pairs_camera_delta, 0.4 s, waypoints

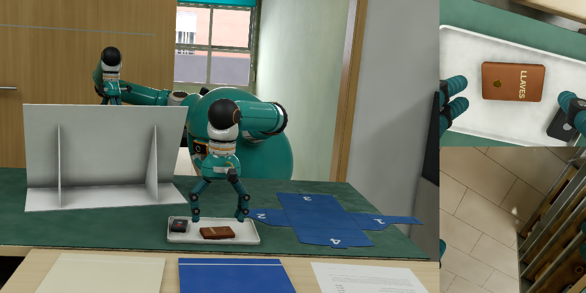R -408 -99 1805, -6 97 21, 63 21 -75, 126, tips 0 -75 146, 12 74 147, -12 74 147. L -4 158 1112, -6 98 21, -96 1 -28, 87, tips 0 53 145, 12 -51 147, -12 -51 147. Base. Camera 447, 6 -97 -21

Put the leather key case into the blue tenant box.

R: position x=+0 y=+0 z=+0 | L: position x=-2 y=+36 z=+9 rotation rx=-0.1 ry=+0.4 rz=+0.2 grip=+1 thumb thumb_x=+0 thumb_y=+0 thumb_z=+0 index index_x=+0 index_y=+0 index_z=+0 middle middle_x=+0 middle_y=+0 middle_z=+0 | base forward=+0 left=+0 turn_left=+0.0
